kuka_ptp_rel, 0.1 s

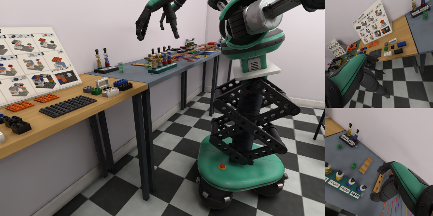R joints -22 129 67 121 92 -84 78, 484 -157 1047, 0 0 -100, 97 -23 0, 72, tips 15 3 124, 24 90 125, 7 90 125, -10 40 66, -22 39 59. L joints 83 127 -43 130 105 -69 24, 361 432 1021, -1 0 -100, -98 -19 1, 96, tips 15 12 123, 21 -106 124, 4 -106 125, -13 -107 122, -28 -104 102. Torso joints 147. Base. Camera 167 1035 1042, 27 -87 -41, -96 -29 -3

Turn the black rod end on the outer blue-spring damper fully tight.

R: PTP_REL {A1 0.14, A2 -0.11, A3 0.18, A4 -0.24, A5 0.20, A6 0.16, A7 -0.85}
